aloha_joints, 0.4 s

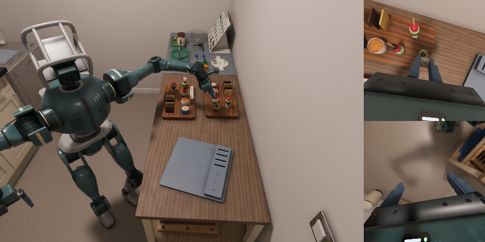R joints 145 87 -122 115 102 -109 29, 333 -417 233, 0 0 -100, 0 100 0, 110. L joints 112 111 -99 100 -112 78 32, 323 674 163, 36 35 -87, 69 -72 -1, 21. Torso joints 390. Base. Camera 976 -233 1011, -51 50 -70, 70 72 0
[1.961, 1.938, -1.728, 1.743, -1.956, 1.357, 0.564, 0.19, 2.528, 1.515, -2.129, 2.004, 1.789, -1.910, 0.512, 1.00, 0.390, 0.000, 0.000, 0.000]

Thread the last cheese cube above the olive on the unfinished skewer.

[1.956, 1.917, -1.735, 1.715, -1.955, 1.343, 0.563, 0.17, 2.527, 1.514, -2.129, 2.003, 1.789, -1.909, 0.512, 1.00, 0.390, 0.000, 0.000, 0.000]
